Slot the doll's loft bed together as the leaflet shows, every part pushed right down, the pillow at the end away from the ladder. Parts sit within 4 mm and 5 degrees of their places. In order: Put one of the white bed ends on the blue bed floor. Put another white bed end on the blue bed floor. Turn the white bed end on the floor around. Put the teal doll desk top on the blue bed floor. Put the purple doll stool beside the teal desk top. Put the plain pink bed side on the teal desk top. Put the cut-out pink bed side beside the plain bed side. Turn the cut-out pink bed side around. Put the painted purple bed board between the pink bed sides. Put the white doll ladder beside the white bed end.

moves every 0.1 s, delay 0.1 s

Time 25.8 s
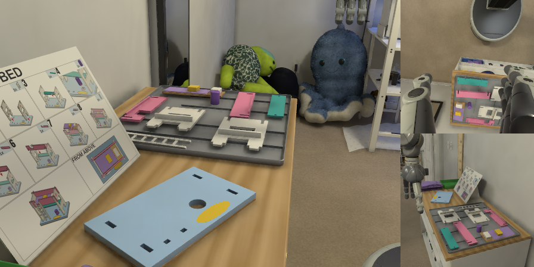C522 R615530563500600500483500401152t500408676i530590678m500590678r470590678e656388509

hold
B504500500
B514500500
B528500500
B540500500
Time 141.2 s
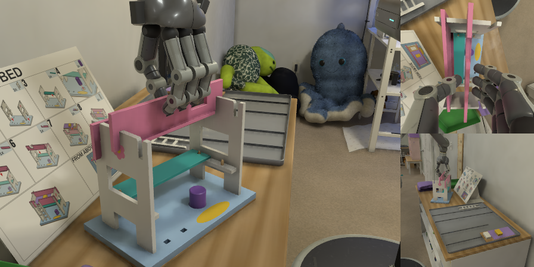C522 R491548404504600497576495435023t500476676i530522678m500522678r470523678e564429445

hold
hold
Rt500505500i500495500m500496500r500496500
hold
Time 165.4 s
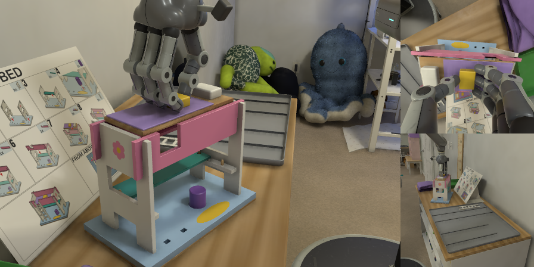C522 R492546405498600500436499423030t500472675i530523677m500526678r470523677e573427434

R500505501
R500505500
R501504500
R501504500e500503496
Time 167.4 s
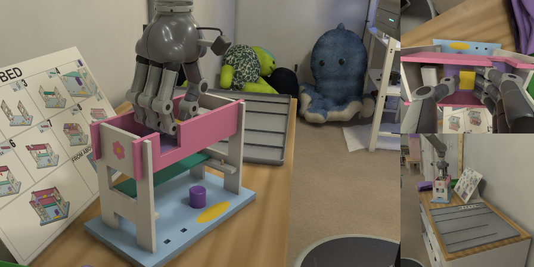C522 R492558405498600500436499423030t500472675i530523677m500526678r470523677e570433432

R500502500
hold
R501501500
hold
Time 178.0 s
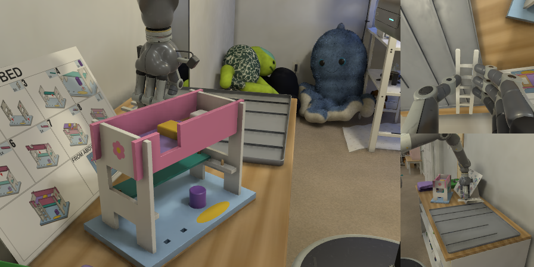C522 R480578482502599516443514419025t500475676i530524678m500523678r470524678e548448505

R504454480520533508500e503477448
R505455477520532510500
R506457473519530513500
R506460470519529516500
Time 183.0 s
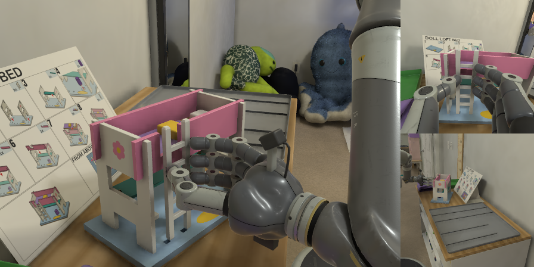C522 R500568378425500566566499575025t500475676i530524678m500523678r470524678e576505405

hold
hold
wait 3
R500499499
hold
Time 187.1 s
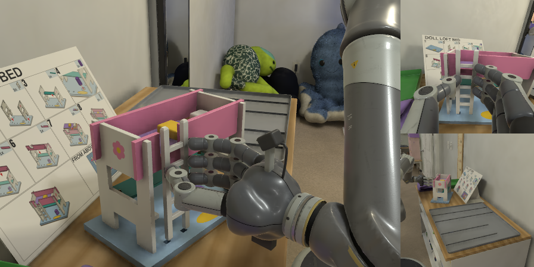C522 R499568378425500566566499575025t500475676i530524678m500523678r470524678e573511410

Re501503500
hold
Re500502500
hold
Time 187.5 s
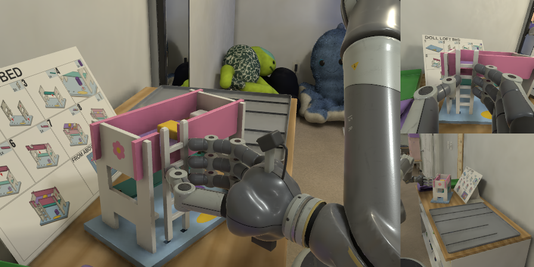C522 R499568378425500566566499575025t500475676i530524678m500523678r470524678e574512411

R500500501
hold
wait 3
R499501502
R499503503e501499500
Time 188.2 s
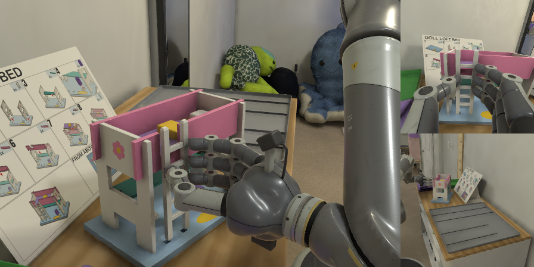C522 R499568378425500566566499575025t500475676i530524678m500523678r470524678e574512411

R499503504500499501500e502497500
R499502503e502497500
R499502503e502497501
R499502502e502498501
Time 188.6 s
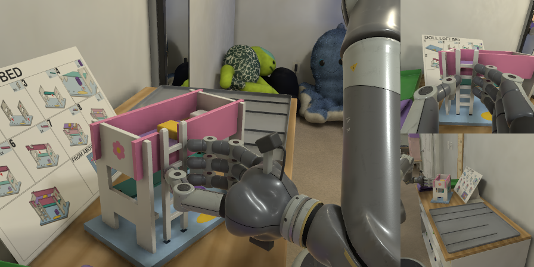C522 R499569380424499565565500576025t500475676i530524678m500523678r470524678e574511411

R500502501e502499500
R500503500e503500498
R500504500e503501497
R500504500e502501499
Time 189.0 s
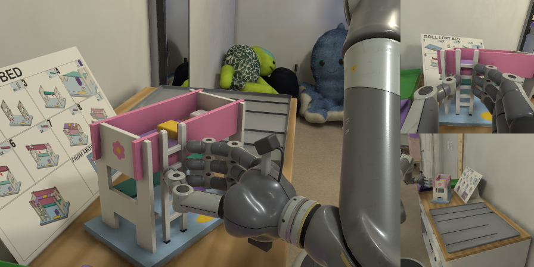C522 R499571380424500565565500576025t500475676i530524678m500523678r470524678e575511410

R500504500e501502499
R500505501
R500505500
R500504501
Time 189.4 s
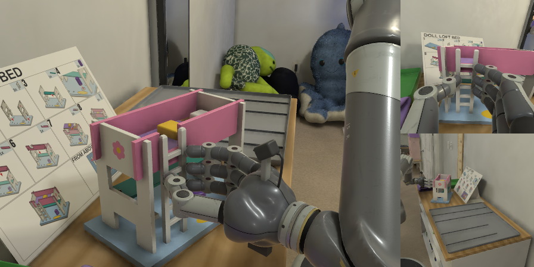C522 R499572380424500565565500576025t500475676i530524678m500524678r470524678e576512409

R500503501
R500502500
R500502500
hold
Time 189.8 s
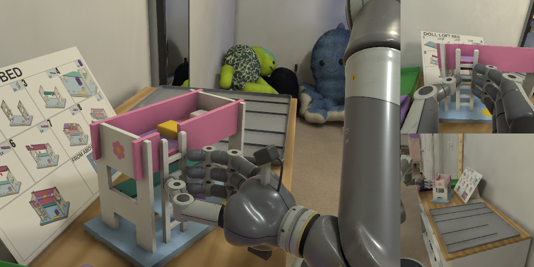C522 R499574380424500565565500576025t500475676i530524678m500524679r470524678e575513409

hold
R500500500
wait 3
Rt500522490i500489496m500488495r500489496
Rt500513494i500495497m500494497r500494497
Rt500500498i500502499m500501499r500502499
Rt500494500i500505500m500505500r500505500
Rt500493500i500505500m500506500r500505500
Rt500493501i500504501r500504501
Rm500502500
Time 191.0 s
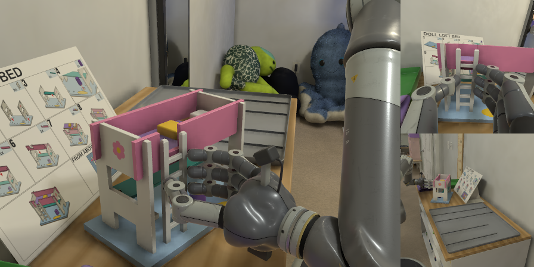C522 R499574380424499565565500576032t500472675i530527678m500527678r470527678e575513409

Rt500499500
R501500499
R505501496
R509501493
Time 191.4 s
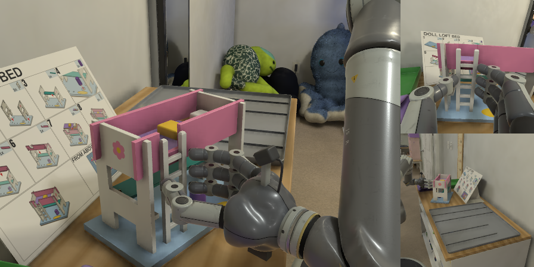C522 R499574380424500565565500576038t500469676i530529678m500529678r470529678e576513409

R509500493
R506500495
R503500498
R501500499
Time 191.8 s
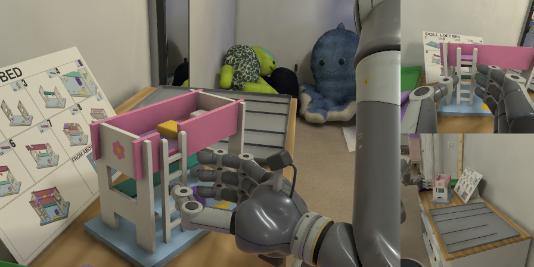C522 R502574377424500565565500576037t500469676i530529678m500529678r470529678e578514407

hold
hold
R502500498
R505499496
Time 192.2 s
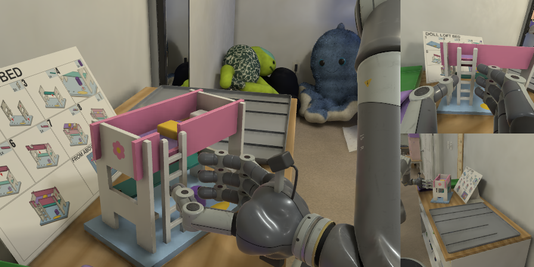C522 R502574377424500565565500576037t500469676i530529678m500529678r470529678e578514406

R509496493e510496495
R512492490e515494492
R516486485
R518482483
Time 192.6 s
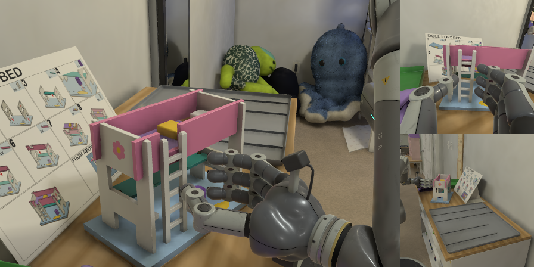C522 R507572373424499565565500576037t500469676i530529678m500529678r470529678e582513404

R518480484499500500500
R515480487
R511485491500500500500
R507490494
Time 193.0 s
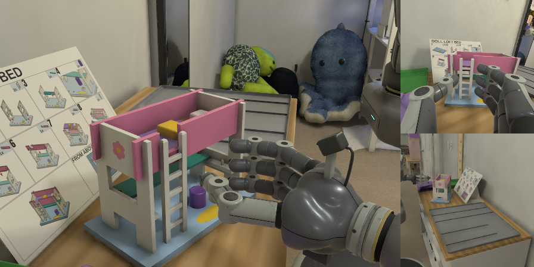C522 R514563367424500565565500576037t500469676i530529678m500529678r470529678e589509401

R503495497
hold
hold
hold
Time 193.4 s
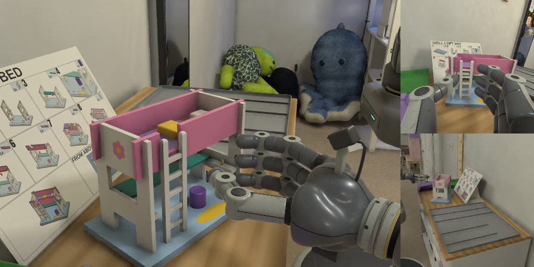C522 R516562366424500565565500576037t500469676i530529678m500529678r470529678e591508400

hold
hold
hold
hold
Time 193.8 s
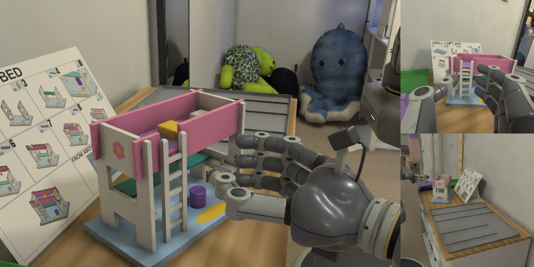C522 R516562366424500565565500576037t500469676i530529678m500529678r470529678e591508400

hold
hold
hold
hold
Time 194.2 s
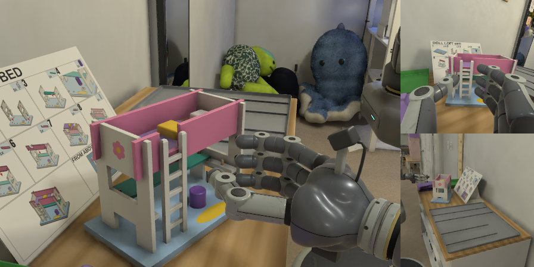C522 R516562366424500565565500576037t500469676i530529678m500529678r470529678e591508400

done
